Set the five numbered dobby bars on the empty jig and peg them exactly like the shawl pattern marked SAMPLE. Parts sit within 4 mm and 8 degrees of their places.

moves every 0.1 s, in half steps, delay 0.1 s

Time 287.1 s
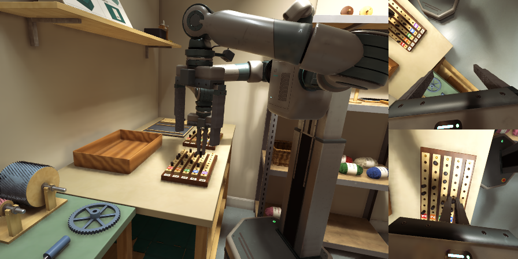C515 R512590492500600500597500477011e499508575 L503541394500600501564500423128e584490371

R502522504
R501524502
R501526502
R503528501
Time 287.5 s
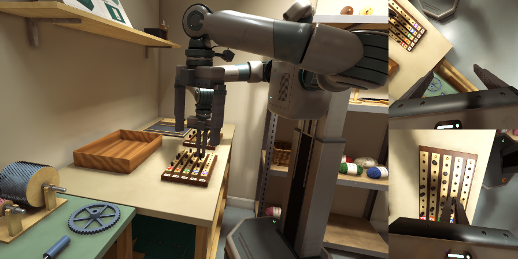C515 R512594492500600500597500477011e499510575 L503541394500600501564500423128e584490371

R501528502
R501526502
hold
hold
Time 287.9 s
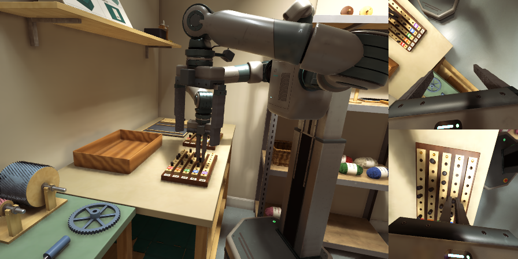C515 R512598492500600500597500477011e500513574 L503541394500600501564500423128e584490371

hold
hold
R502500504500500500514
hold
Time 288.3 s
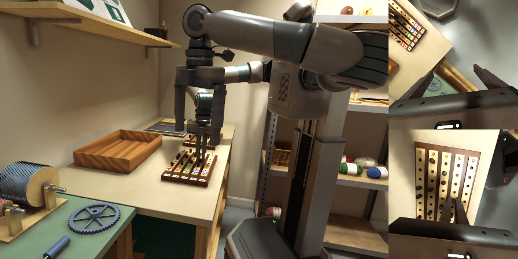C515 R512599492500600500597500477012e500513574 L503541394500600501564500423128e584490371

hold
R503498501
R503494501
R503476501
R500454504
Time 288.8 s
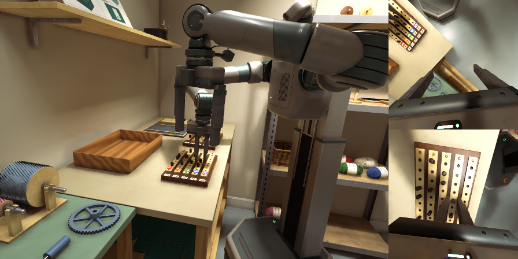C515 R512599492500600500597500477025e500514574 L503541394500600501564500423128e584490371

R498436519
R498432541
R493444577e491460573
R491462609e494466605
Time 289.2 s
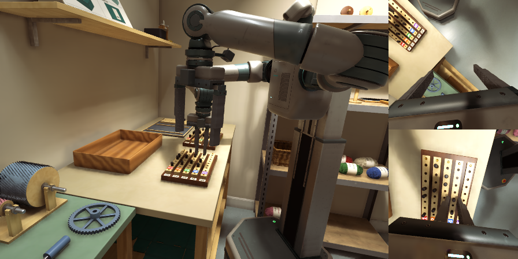C515 R511590495500600500597501477025e499509577 L503541394500600501564500423128e584490371

R487476633
R486484645
R486490649
R486494649
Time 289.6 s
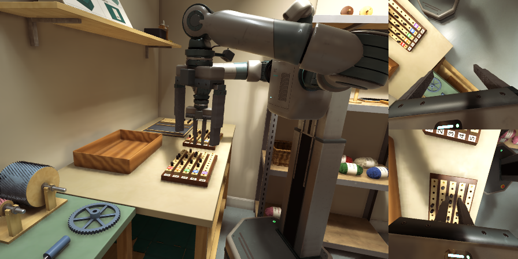C515 R509586516499600500597500477025e498504596 L503541394500600501564500423128e584490371

R486496649
R486498649e542488649
R485498652e551488644
R485500652e560488645
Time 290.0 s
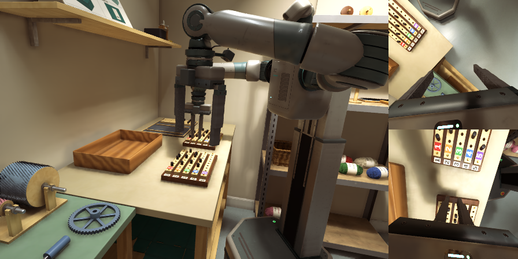C515 R506586539500600500597500477025e503503620 L503541394500600501564500423128e584490371

R485500652e568492638
R484498650e575490635
R486498649e581492625
R487498651e588490620
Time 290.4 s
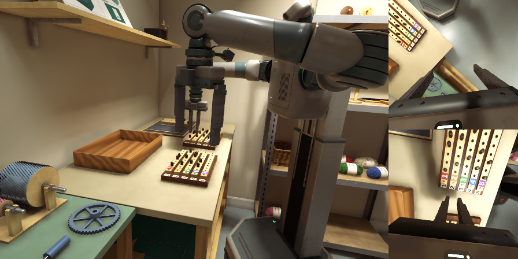C515 R503586563500600500597500477025e513501643 L503541394500600501564500423128e584490371

R487498651
R487500651
R484500650
R484498650
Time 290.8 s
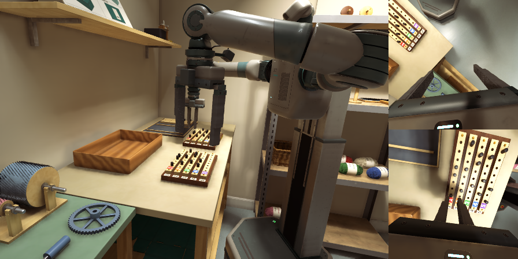C515 R500586587500600500597500477025e528500662 L503541394500600501564500423128e584490371

R484498650
R486498649
R486498649
R486500649e585496552
